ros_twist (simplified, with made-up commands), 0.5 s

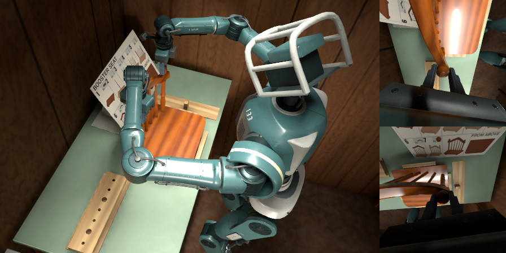R 539 -159 324, 1 0 -100, 30 -95 0, 28. L 493 107 323, 0 0 -100, -100 4 0, 29. Base. Camera 35 763 1302, 22 -57 -79, -89 -44 7

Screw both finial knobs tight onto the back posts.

right_twist: {linear: {x: 0.002, y: 0.000, z: -0.001}, angular: {x: 0.01, y: 0.00, z: -2.24}}
right_gripper: {position: 0.023}
left_twist: {linear: {x: -0.001, y: 0.000, z: 0.000}, angular: {x: 0.01, y: 0.00, z: -2.24}}
left_gripper: {position: 0.023}
cmd_vel: {linear: {x: 0.000, y: 0.000}, angular: {z: 0.000}}
